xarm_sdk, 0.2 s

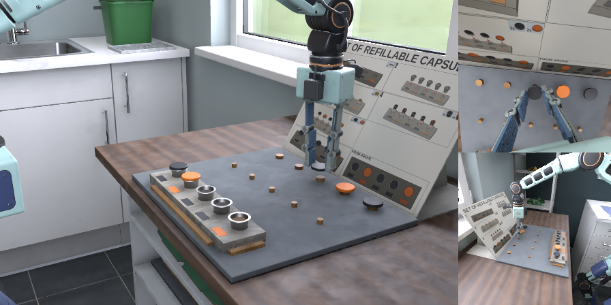R 669 -102 63, 0 0 -100, 26 -97 0, 34. Camera -34 -797 424, 53 77 -34, 82 -57 0
arm.set_servo_cartesian([669.0, -101.5, 63.1, 179.9, -0.1, 14.8])
arm.set_gripper_position(211)

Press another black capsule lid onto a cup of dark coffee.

arm.set_servo_cartesian([636.3, -97.7, 92.2, 180.0, -0.1, 14.8])
arm.set_gripper_position(157)
